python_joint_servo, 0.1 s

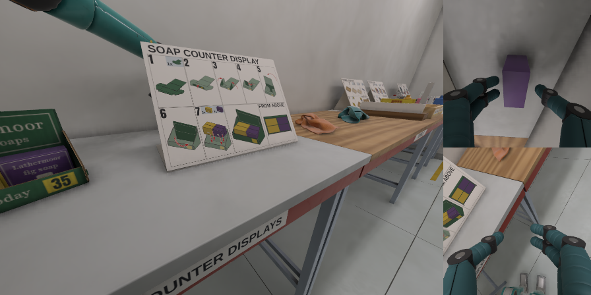R joints 87 83 -58 136 -114 61 -7, 480 -148 133, 55 33 -77, 11 -94 -33, 42, tips 0 -30 146, 12 29 147, -12 29 147. L joints 103 77 -101 51 -56 64 54, 623 515 53, 24 -12 -96, 42 91 0, 55, tips 0 37 145, 12 -36 146, -12 -35 146. Torso joints 432. Base. Head 32 21. Camera 182 49 157, 80 49 -35, 52 -85 0
right.servo_j([1.514, 1.440, -1.018, 2.379, -1.994, 1.070, -0.122])
right.gripper.move(0.042)
right.move_thumb(0.000, -0.030, 0.146)
right.move_index(0.012, 0.029, 0.147)
right.move_middle(-0.012, 0.029, 0.147)
left.servo_j([1.798, 1.336, -1.771, 0.882, -0.971, 1.124, 0.943])
left.gripper.move(0.055)
left.move_thumb(0.000, 0.037, 0.145)
left.move_index(0.012, -0.036, 0.146)
left.move_middle(-0.012, -0.035, 0.146)
torso.move(0.432)
base.move(0.000, 0.000, 0.000)
head.move(0.551, 0.359)

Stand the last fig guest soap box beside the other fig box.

right.move_middle(-0.012, 0.029, 0.146)
left.servo_j([1.798, 1.342, -1.772, 0.891, -0.973, 1.121, 0.945])
left.gripper.move(0.056)
left.move_index(0.012, -0.035, 0.146)
